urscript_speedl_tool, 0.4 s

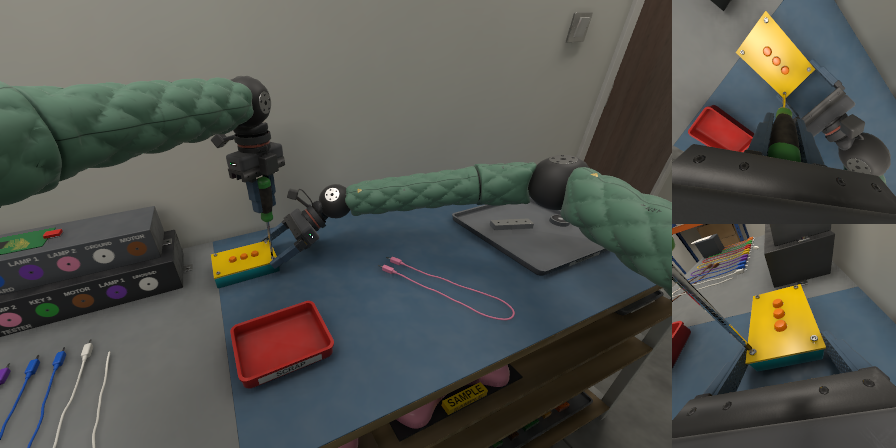R -183 454 646, -81 47 -35, -39 0 92, 100. L -168 299 606, 0 100 0, 58 0 82, 29. Base. Camera 487, -2 51 86, 100 4 0

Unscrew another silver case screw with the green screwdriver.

speedl(in_tool([0.000, 0.000, 0.000, 0.00, 0.00, 0.00]), a=5) # right
rq_move(52) # right
speedl(in_tool([0.003, -0.008, 0.000, 0.00, 0.00, 2.08]), a=5) # left
rq_move(231) # left
set_base([0.000, 0.000, 0.000])
